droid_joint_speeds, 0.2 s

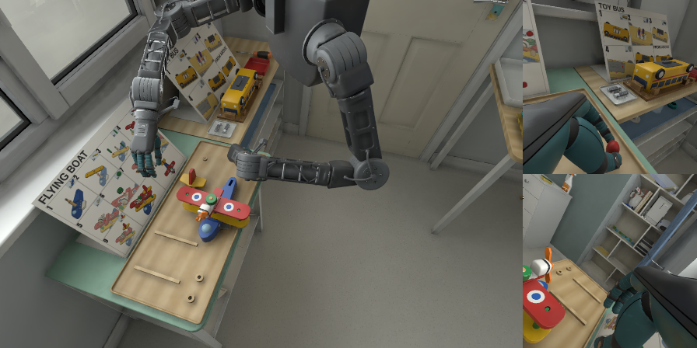R joints 80 12 -90 79 69 -36 15, 586 160 192, 13 21 -97, 50 83 24, 42, tips 15 18 125, 24 75 125, 6 75 125, -10 40 66. L joints -12 37 -14 122 79 -78 -17, 272 122 49, -53 -32 -79, -53 85 1, 6, tips 15 -32 124, 15 -62 125, 7 -45 64, -10 -43 57. Torso joints 268. Base. Camera 500 781 867, -23 -55 -81, -91 42 -3

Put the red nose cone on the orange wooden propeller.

[0.00, -0.01, 0.00, -0.01, 0.01, 0.00, -0.01, 0.56, 0.000, 0.000, 0.000, 0.000, 0.000, 0.000, 0.000, 0.000, 0.000, 0.000, 0.000, 0.000, 0.09, 0.05, 0.11, 0.05, 0.16, -0.13, 0.24, 1.00, 0.000, 0.000, 0.000, 0.000, 0.000, 0.000, 0.000, 0.000, 0.000, 0.000, 0.000, 0.000, 0.000, 0.000, 0.000, 0.00]
